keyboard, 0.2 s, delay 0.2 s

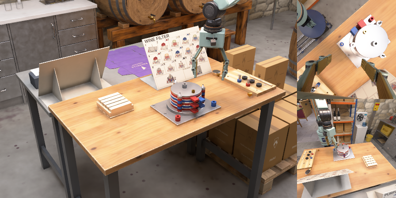R 296 764 1624, -1 100 -1, -97 -1 24, 127. Camera 899, -1 48 88, 100 2 0

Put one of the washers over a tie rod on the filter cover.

> d39 f6 w21 e15 x28
